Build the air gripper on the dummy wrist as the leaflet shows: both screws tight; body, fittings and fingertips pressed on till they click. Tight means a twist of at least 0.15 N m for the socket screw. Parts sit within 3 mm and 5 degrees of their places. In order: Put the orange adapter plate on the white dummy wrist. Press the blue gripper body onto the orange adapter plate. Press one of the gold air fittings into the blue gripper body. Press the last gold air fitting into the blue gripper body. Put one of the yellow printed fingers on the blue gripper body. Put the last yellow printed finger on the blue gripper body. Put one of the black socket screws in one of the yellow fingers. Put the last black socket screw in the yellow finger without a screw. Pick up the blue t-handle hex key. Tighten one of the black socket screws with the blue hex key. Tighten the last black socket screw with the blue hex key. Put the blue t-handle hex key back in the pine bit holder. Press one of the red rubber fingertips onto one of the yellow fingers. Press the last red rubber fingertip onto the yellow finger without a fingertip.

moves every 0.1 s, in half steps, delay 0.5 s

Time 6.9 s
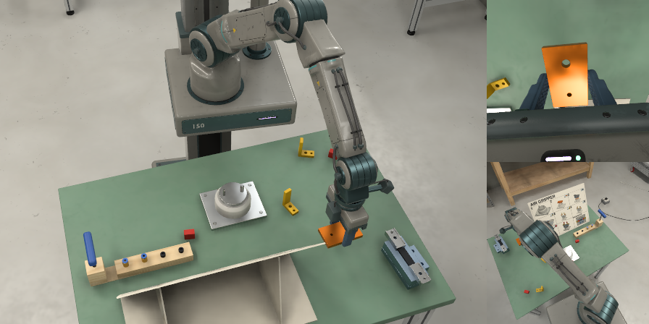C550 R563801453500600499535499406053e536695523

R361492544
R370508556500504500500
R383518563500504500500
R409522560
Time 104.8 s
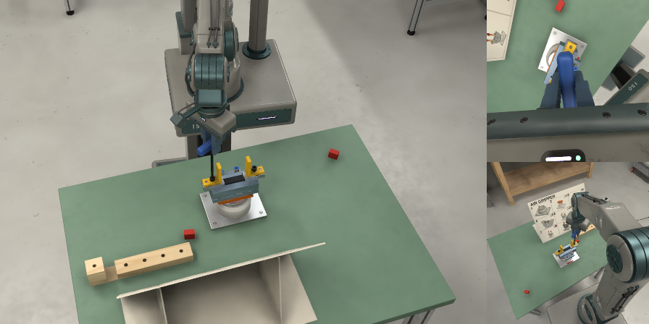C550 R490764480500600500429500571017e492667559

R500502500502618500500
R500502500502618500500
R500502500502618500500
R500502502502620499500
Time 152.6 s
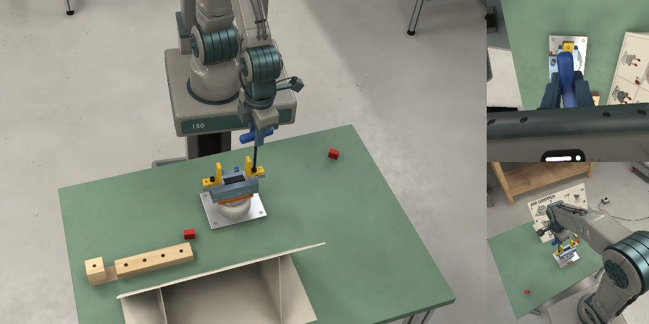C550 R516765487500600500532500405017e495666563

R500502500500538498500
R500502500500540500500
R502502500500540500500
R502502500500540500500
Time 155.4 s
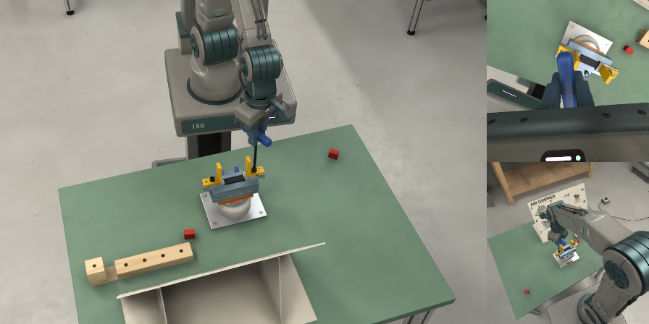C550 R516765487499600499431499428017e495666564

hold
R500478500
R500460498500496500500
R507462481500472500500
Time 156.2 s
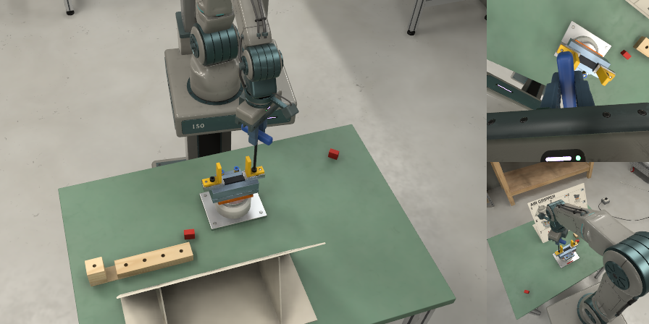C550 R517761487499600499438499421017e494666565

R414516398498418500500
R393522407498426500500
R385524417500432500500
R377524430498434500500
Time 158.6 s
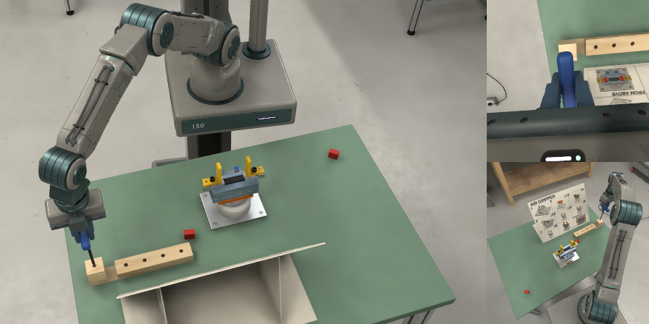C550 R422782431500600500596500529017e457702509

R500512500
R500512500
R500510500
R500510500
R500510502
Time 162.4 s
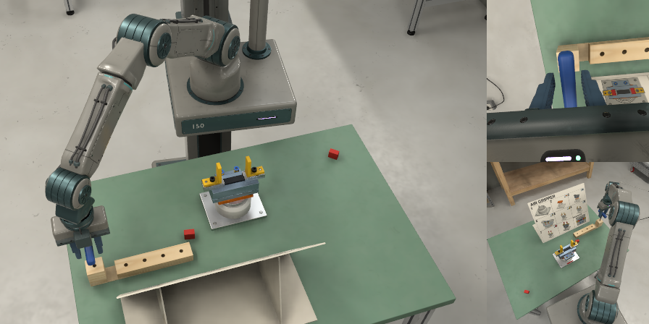C550 R422795431500600500596500529036e456706507

R605490557500504500500e549430551
R616508564500504500500e553434550
R618530565502506500500
R612550561502506499509
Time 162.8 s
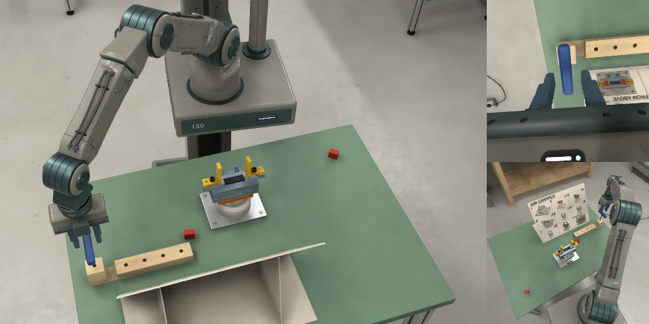C550 R425785432500600500596500529036e459700510

R605566557502504499500
R599574556500504500500
R594580552500504500500
R581576545500504500500
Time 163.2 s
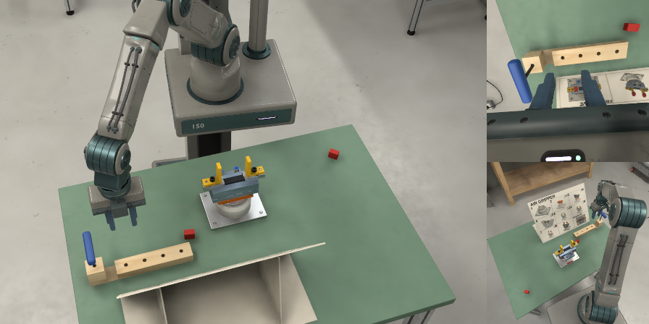C550 R450787446499600500597501525036e469687520

R560562534
R536540519500502498500
R516518510
hold
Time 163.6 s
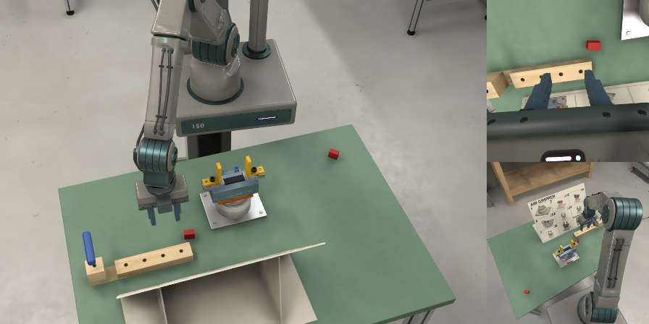C550 R468800455500600500597501523045e477684522

R500500500500500500500
hold
R500502500
R497522497500508500500
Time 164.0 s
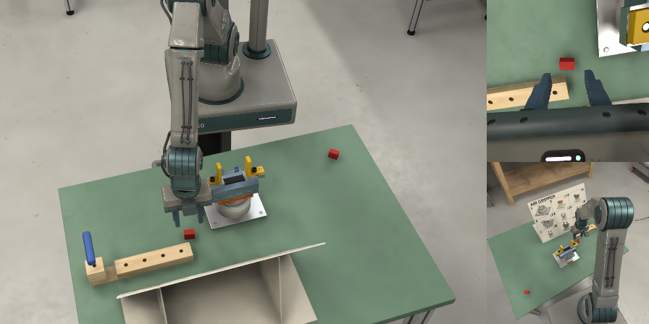C550 R476809460500600500598500521045e480685519

R495546497500516500500
R495564497500514500500
R496562499
R498546500
R500528500
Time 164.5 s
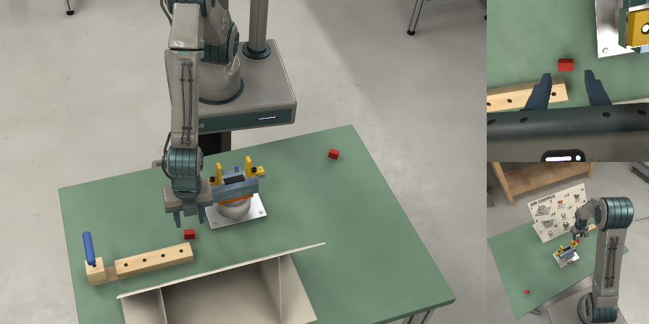C550 R476811460500600500598500519045e480686518

R500514500
hold
hold
hold
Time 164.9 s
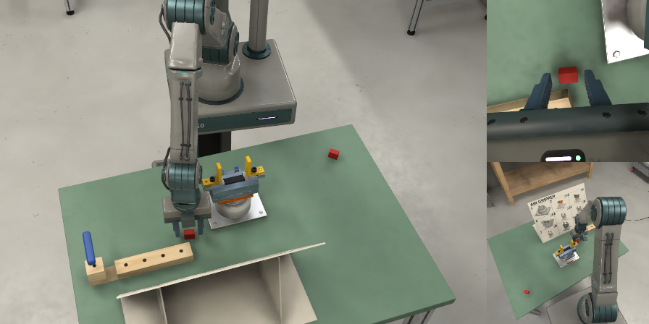C550 R476823459500600500599500513045e479692511

R500498500500500500460
R500498500500500500460
R500500500500500500460
hold
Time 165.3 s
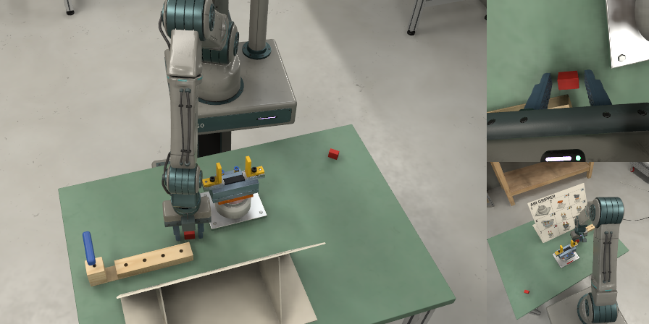C550 R476824459500600500599500513045e479693510

hold
hold
R500490500
R500472500
R503448503500508500500
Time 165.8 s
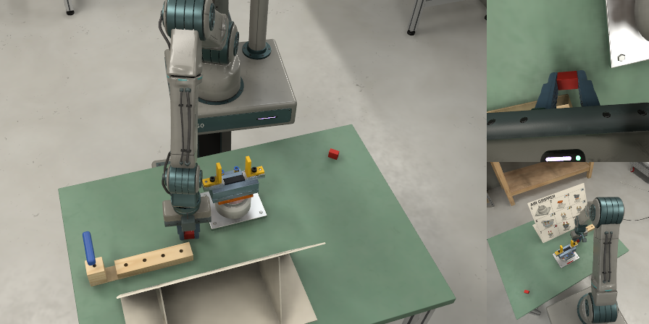C550 R476824459500600500599500513026e479693510

R510428511500524500500
R519406521502542500500
R527384532502558500500
R532370537502570500500
R538368545502576500500
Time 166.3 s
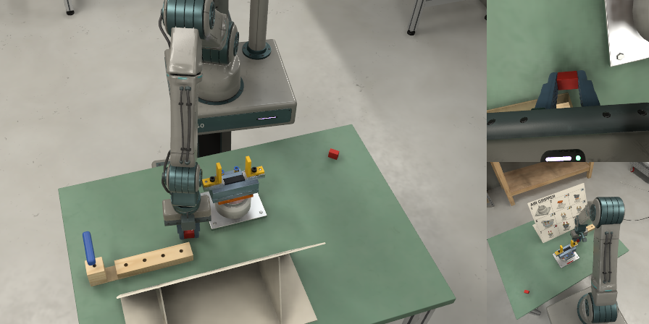C550 R476821459500600500599500513026e480690513

R542374548502580500500
R545388552502584500500
R543414552502584500500
R540454545502582500500
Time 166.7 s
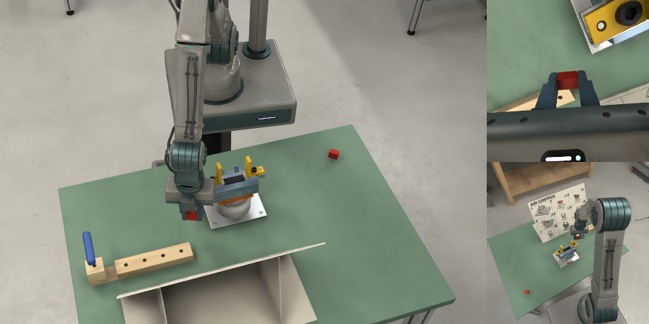C550 R481797465500600499597500475026e487678529

R532490535502574500500
R521518524502560500500
R511524513500540500500
R505518505500520500500
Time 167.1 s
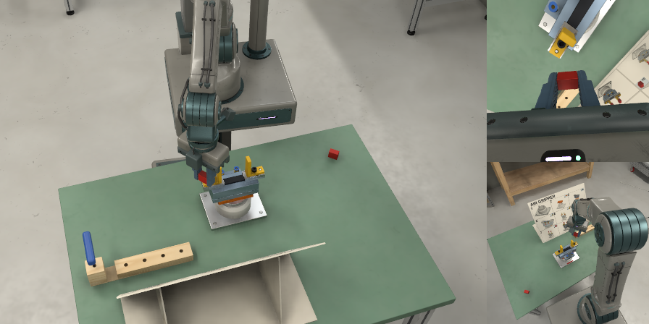C550 R488777474500600499573500432026e492669550

hold
hold
hold
hold
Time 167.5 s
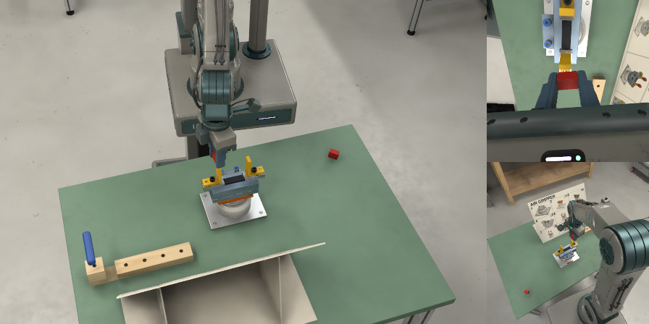C550 R494775480500600500534500406026e494668554

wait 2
R500502500
R498506501
R498510501500500498500
R498512501
R500512500
R500512500
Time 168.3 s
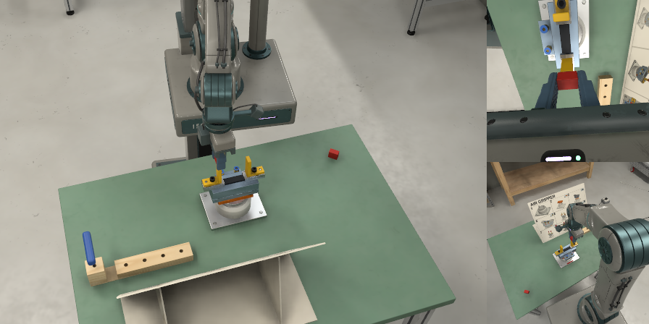C550 R494776480500600500529500404026e494668554

R500510500
hold
hold
R500500500
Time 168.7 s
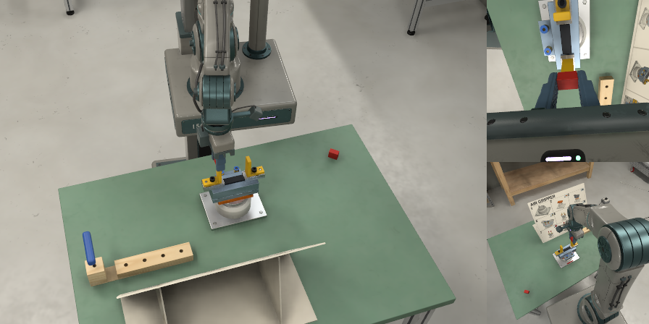C550 R494779481501600500529500404026e494668552

hold
R500500500500500500507
R500506500
R500512500
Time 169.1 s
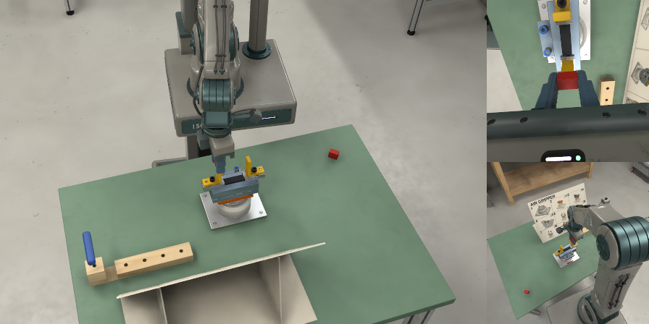C550 R494780481501600500529500404026e494669551

R500516500
R500514500
R500512500
R500510500
R500510500
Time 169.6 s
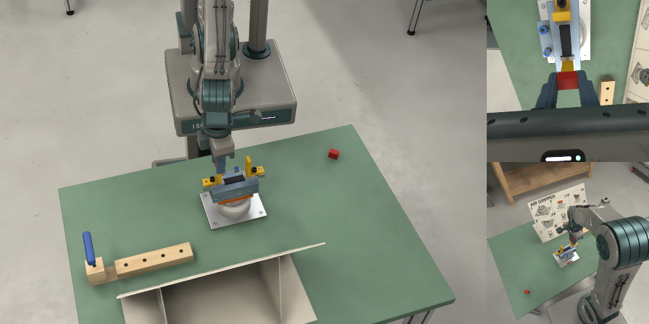C550 R494782481501600500529500404026e494669551

R500508500
R500508500500500500507
R500508500500500500500
hold
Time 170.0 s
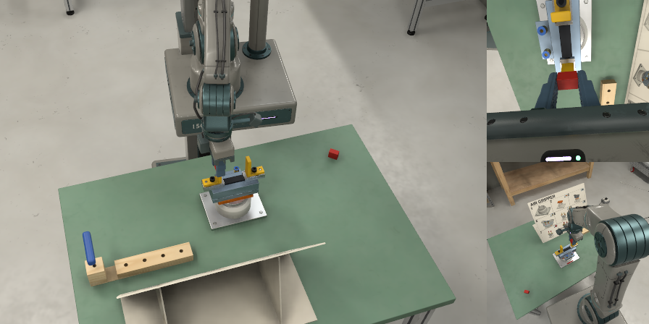C550 R494784481500600500530500404026e494669549

hold
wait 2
R500502500
R500500500
R500498500
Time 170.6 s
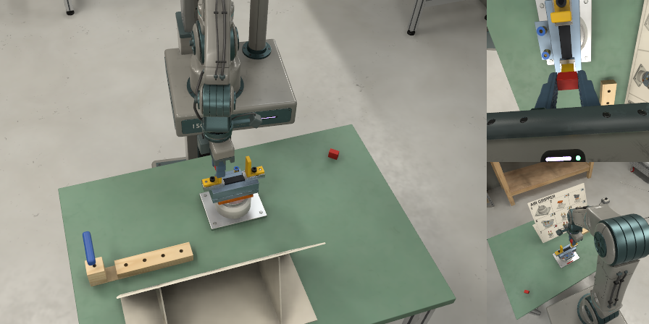C550 R494784481500600500529500404026e494669549

hold
hold
R500498500500500500514
R500498500500500500512
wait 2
R500480500
R498444500
R514432510500484500500
R545456528500456500500
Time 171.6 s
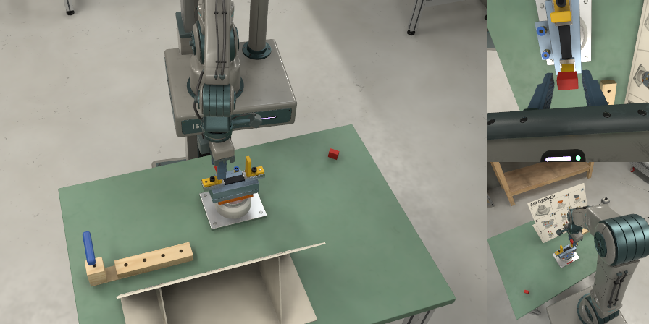C550 R494784481500600500529500404038e494669549

R572486543500432500500
R584498550500422500500
R587504555500418500500
R591510556500418500500
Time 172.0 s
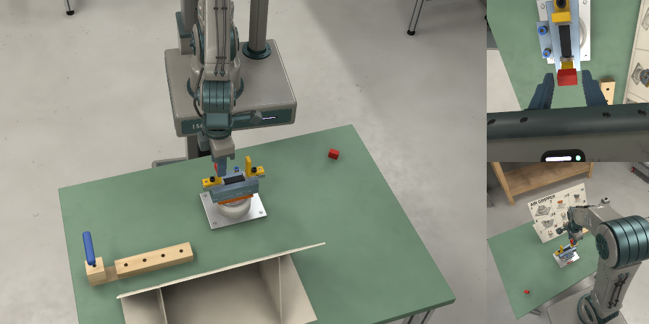C550 R495775481501600500532499405038e493668555

R595522559500418500500
R598534560500418500500
R600546562500418500500
R604556563502418500500
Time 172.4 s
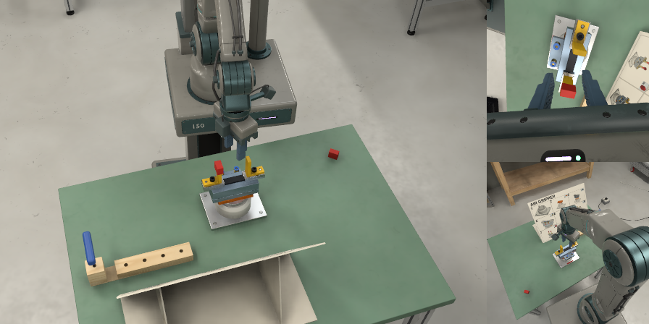C550 R508773489500600500569499428038e494666563

R606562564502418499500
R604566561500418498500
R598566560500418498500
R595566559500418498500
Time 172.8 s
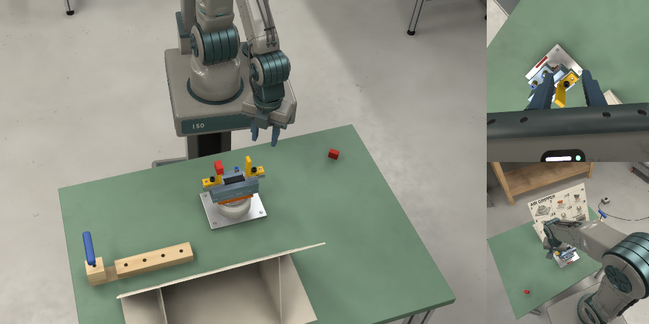C550 R528779501500600499597500477038e497666563

R592564554500420498500
R586564551500420498500
R574558543500430498500
R555544534500446498500
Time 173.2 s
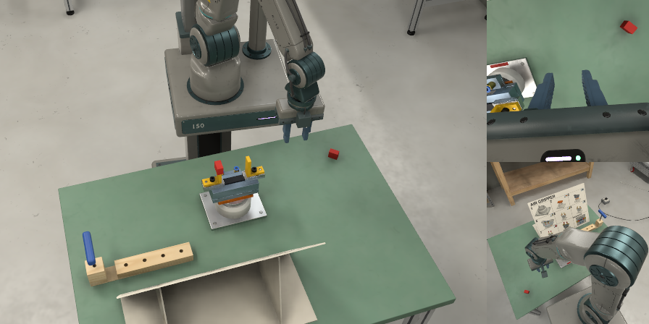C550 R549791513499600500594501534038e507669555

R534528521500466500500
R514512510
hold
R498498500500500498500
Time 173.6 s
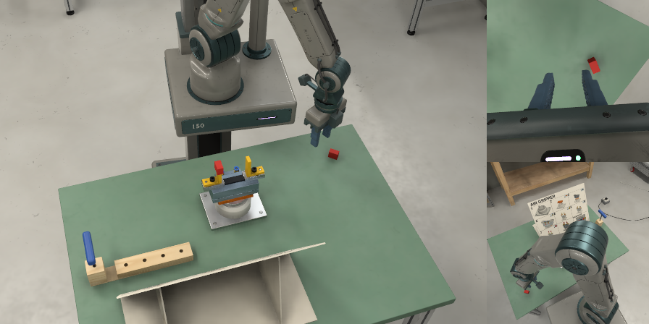C550 R567804524500600500561500579038e520676545

hold
hold
R509524496500498500500
R520548495498496500500
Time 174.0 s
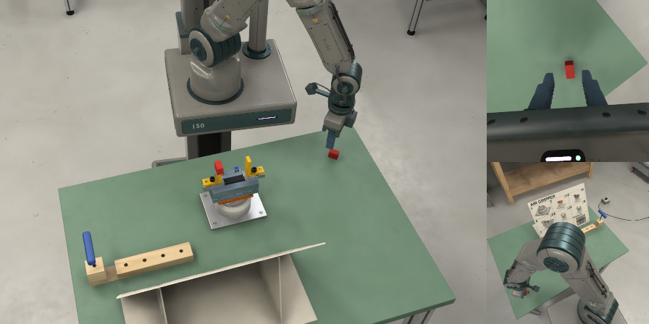C550 R573810528499600500544500590038e525678543

R517564496500496500500
R508560500
R500546500
R500528500
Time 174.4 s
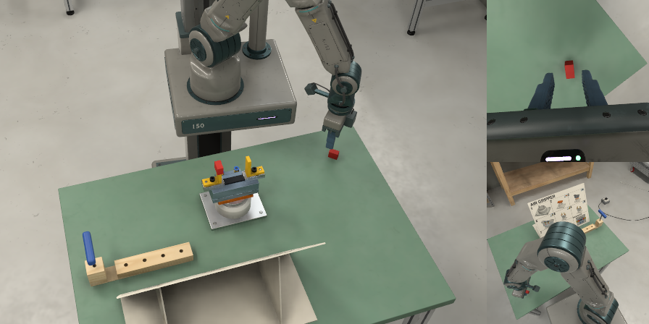C550 R573809528500600500544500590038e526679542

R500512500
hold
hold
hold
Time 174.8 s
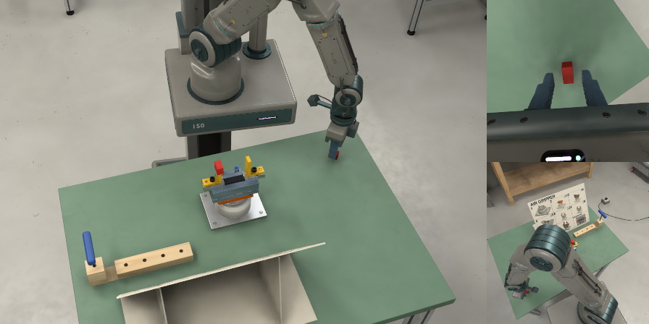C550 R576823527500600500542500591038e535686537

R500500500500500500462
hold
hold
hold
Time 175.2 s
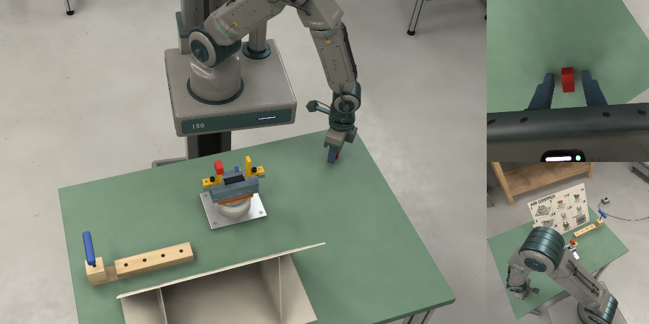C550 R576824527500600500541500591038e536687537

hold
hold
R500496500
R500480500
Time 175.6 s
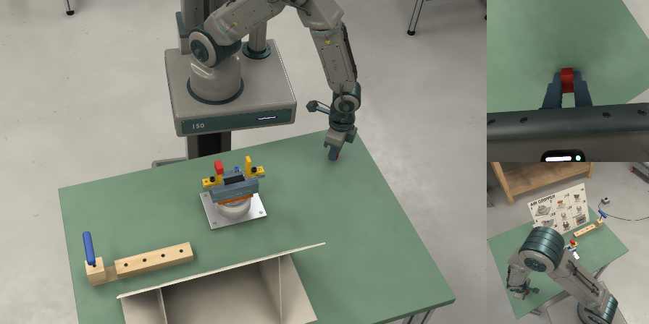C550 R576824527500600500541500591014e536687537

R496460499
R482444489500508500500
R463434476500516500500
R445420464500524500500
R433406456500528500500
R425400452500530502500
R422402449500530502500
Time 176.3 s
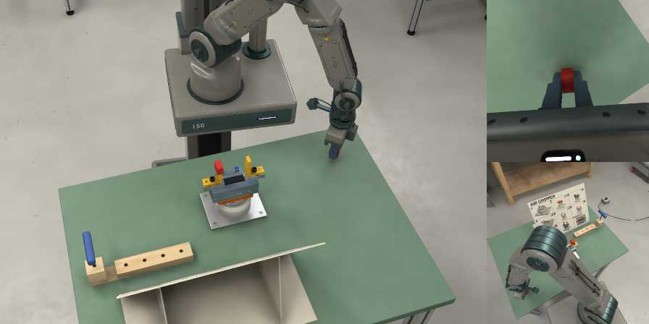C550 R575819527500600500542500591015e531683539

R419406447500530502500
R415410444500530500500
R412414441500530500500
R410420440500532502500
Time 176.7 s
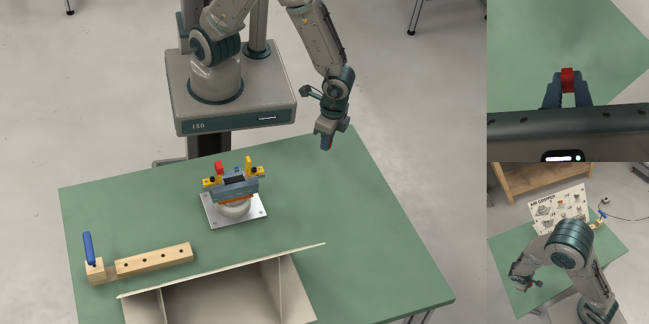C550 R564802520501600500557500582015e513673547

R403436434500534502500
R398456431501538502500
R394486430502540500500
R401512434500540500500
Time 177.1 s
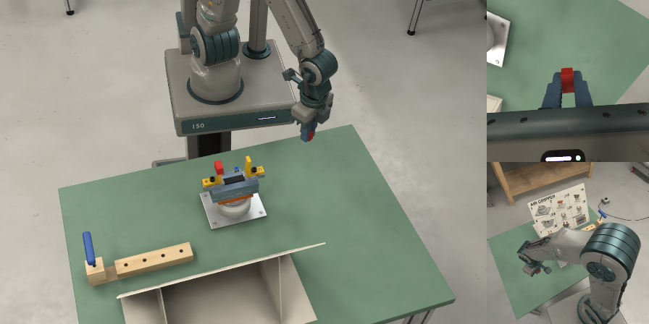C550 R547783509501600499573500569015e500667560

R421528447498534501500
R445528464500524502500
R472518481500512502500
hold
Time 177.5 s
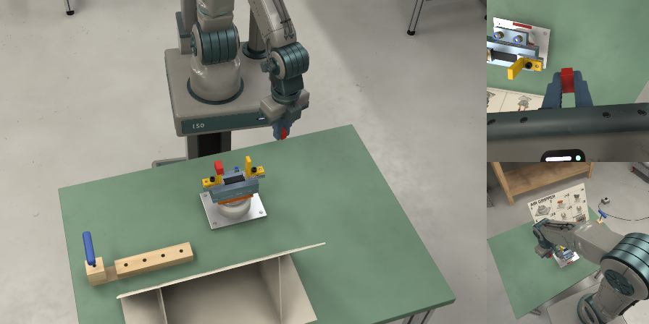C550 R525771494500600500589500546015e495666563

hold
hold
hold
hold
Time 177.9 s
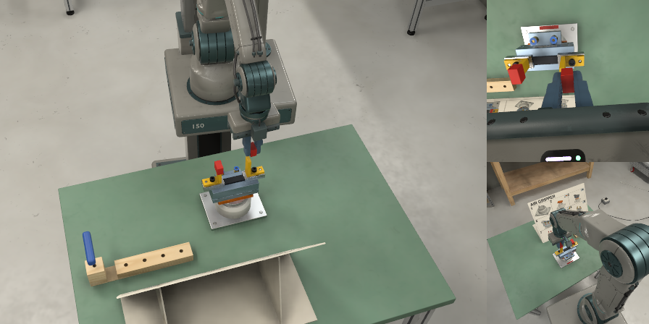C550 R512776486500600500596500529015e495667557

R502504500498500500500
R502508499
R502512499
R500512500
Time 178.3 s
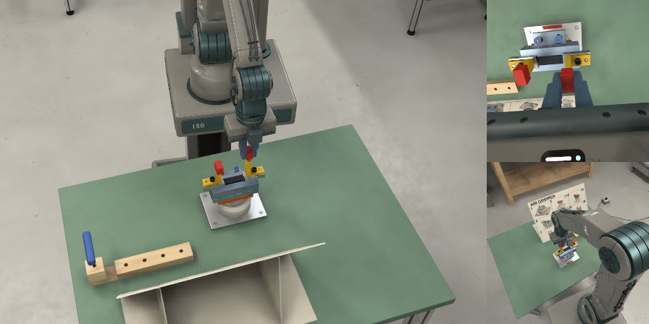C550 R512776486499600500596501529015e495667557

R500512500
R500512500
hold
hold
hold
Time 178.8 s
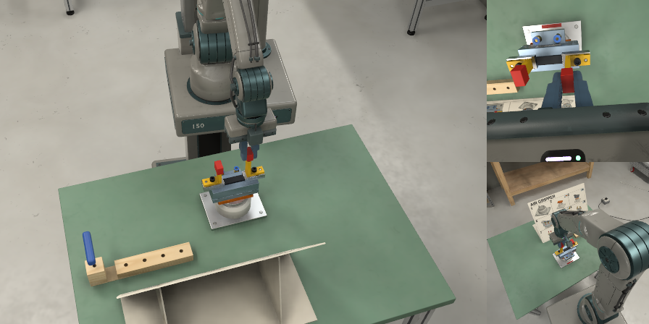C550 R512779486499600499596501529015e495668556

R500506500500500500507
R500514500
R500518500
R500516500500500498507
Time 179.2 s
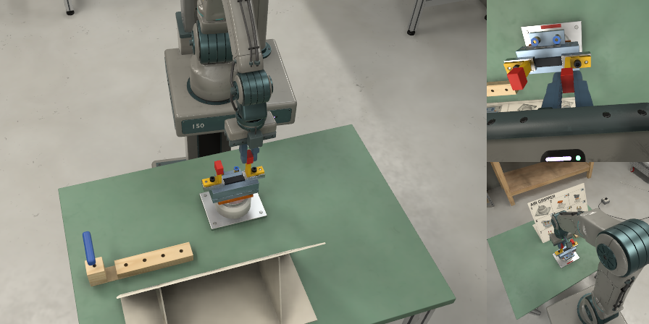C550 R512780486499600499596501529015e495668555

R500512500
R500508500
R500506500
R500508500
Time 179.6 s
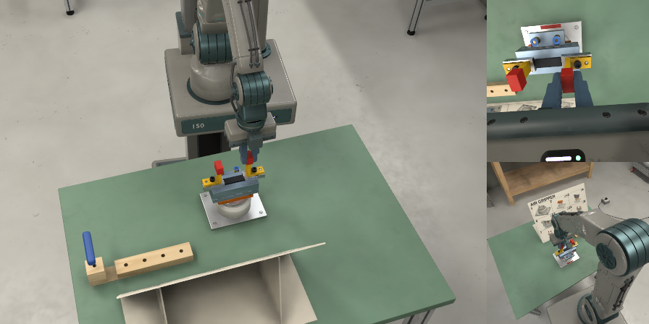C550 R512782486499600499596501529015e495668553

hold
hold
R500504500
R500502500
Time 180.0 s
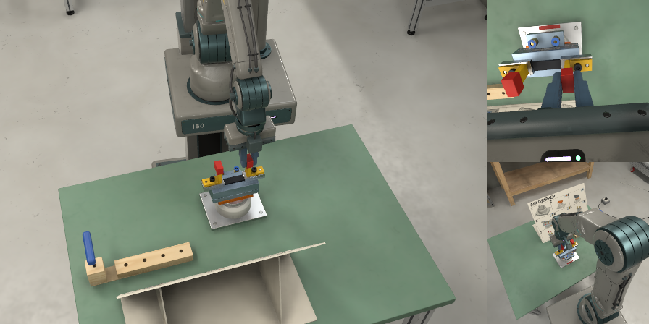C550 R512784486500600500596500529015e495669552

R500500500
hold
R500498500
hold
hold
R500498500500500500514
R500498500500500500512
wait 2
R500482500
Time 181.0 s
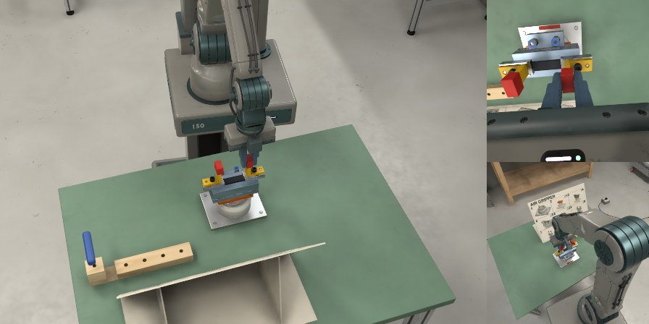C550 R512784486500600499596500529015e495669552

R500446500
R498412508
R495398521
R492416531500500500540
